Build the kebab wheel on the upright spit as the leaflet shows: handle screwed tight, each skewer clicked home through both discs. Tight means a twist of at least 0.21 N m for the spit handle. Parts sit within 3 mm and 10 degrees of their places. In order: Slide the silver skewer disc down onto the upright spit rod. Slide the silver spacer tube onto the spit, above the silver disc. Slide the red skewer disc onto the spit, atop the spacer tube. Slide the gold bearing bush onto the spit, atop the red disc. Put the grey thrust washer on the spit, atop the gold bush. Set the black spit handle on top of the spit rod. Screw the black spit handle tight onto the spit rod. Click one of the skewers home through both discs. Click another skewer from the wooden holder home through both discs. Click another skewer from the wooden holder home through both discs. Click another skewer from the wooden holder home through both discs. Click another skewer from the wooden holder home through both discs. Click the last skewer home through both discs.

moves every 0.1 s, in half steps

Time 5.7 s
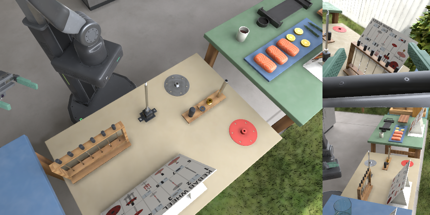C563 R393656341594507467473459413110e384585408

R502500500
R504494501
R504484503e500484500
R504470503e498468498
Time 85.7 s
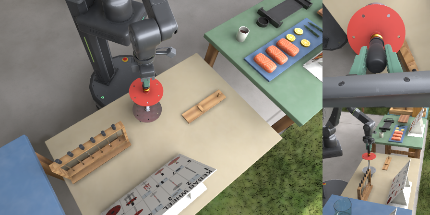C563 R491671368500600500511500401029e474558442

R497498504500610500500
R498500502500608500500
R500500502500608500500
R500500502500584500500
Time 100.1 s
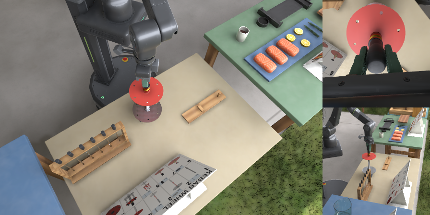C563 R491671369500600500511500599029e474558442

R498498502498610502500
R500498502500608502500
R500498502500608502500
R498498502498610502500
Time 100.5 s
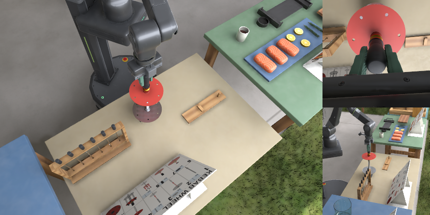C563 R491671368500600500581500559029e474558442

R498498502498610502500
R498498502500608502500
R498498502500608502500
R497498504500610502500
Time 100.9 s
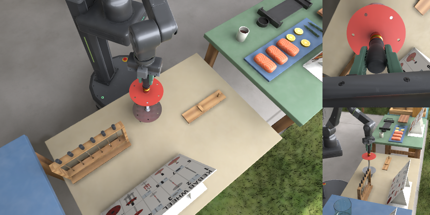C563 R491672368500600500595500470029e474558441

R497498504500610502500
R499498504500608502500
R499498504500608502500
R499498504500610502500
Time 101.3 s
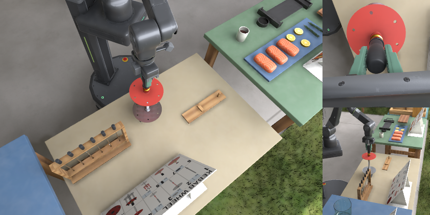C563 R491672368500600500551500414029e474558442

R498498502500610500500
R498498502500608500500
R500498502500608500500
R499498504500610500500
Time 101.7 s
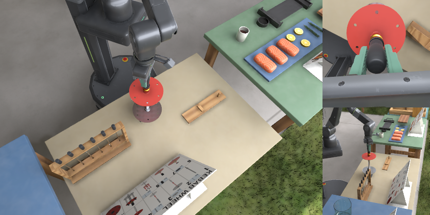C563 R491672368500600500461500408029e474558442

R499498504500602500500
R499498504500562500500
R500498502500522500500
hold
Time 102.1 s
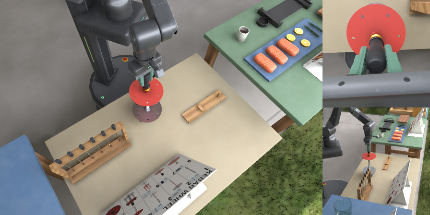C563 R491672368500600500422500437029e474558442

hold
R499498504500500500512
hold
hold
hold
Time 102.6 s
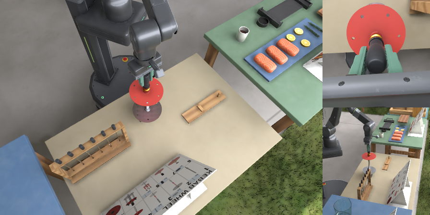C563 R491672368500600500422500438039e474558442

hold
hold
R498500502500492500500
R500500502500454500500
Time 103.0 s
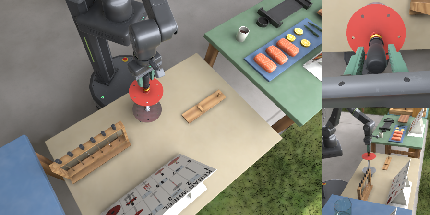C563 R491672368500600500427500432041e474558442

R500498502500414500500
R500498502500396500500
R500498502500392500500
R500498502500390500500
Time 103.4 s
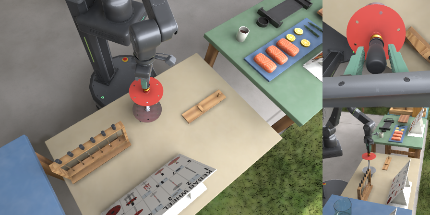C563 R491672368500600500486500401041e474558442

R500498502500392500500
R497498504500392500500
R497498504502392500500
R500498502502392500500
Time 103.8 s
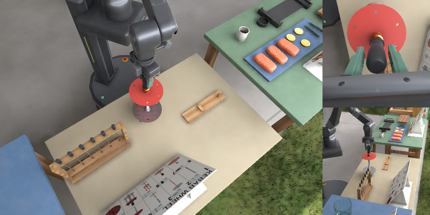C563 R491672368500600500571500430041e474558442

R500500502500392500500
R500500502500392500500
R499498504500392500500
R500498502500392500500
